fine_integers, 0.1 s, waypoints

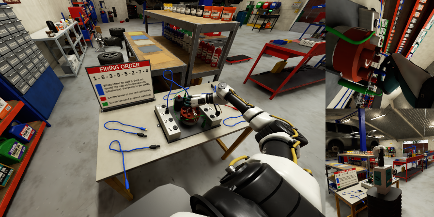R 506 -491 151, 88 5 -48, -4 100 2, 3, tips 15 34 106, 19 59 108, 7 45 63, -10 43 56, -22 41 51. Base. Head -30 42. Camera 76 -48 650, 62 -37 -69, -50 -87 1
50626,-49073,15113,-302,20660,504,250,1495,3426,10582,1859,5879,10817,658,4475,6289,-1002,4319,5568,-2172,4138,5119,0,0,0,-5227,7354

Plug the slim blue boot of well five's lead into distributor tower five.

50666,-49093,15270,-265,20560,491,0,2087,5591,9237,2329,3550,9166,657,4477,6281,-1015,4349,5541,-2133,4136,5124,53,22,-9,-5193,7364
